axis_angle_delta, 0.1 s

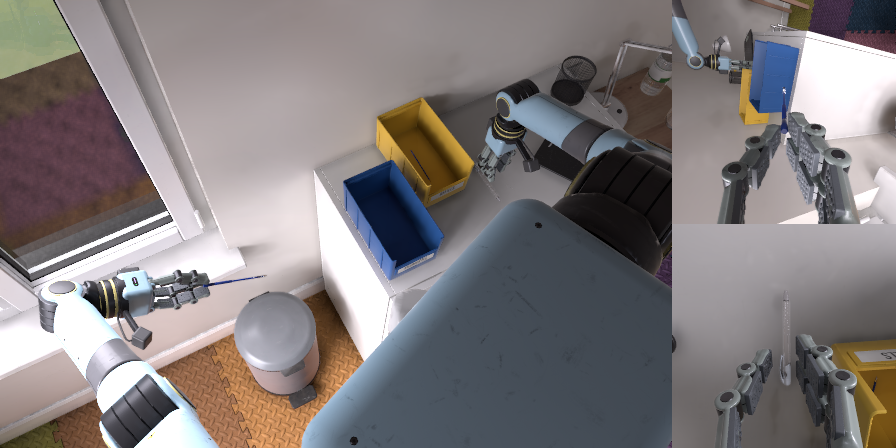R 281 -608 59, -3 2 -100, 36 93 0, 23. L 492 41 208, -37 -83 -42, 2 45 -89, 6. Camera 33 167 1171, 33 -34 -88, -74 -68 -2

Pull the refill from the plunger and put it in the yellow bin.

right position: -2.1 3.4 2.5; rotation: 0.81 0.42 0.41 10.7; gripper: 2.4
left position: -0.6 -1.2 -0.4; rotation: -0.73 -0.65 -0.18 5.1; gripper: 0.0
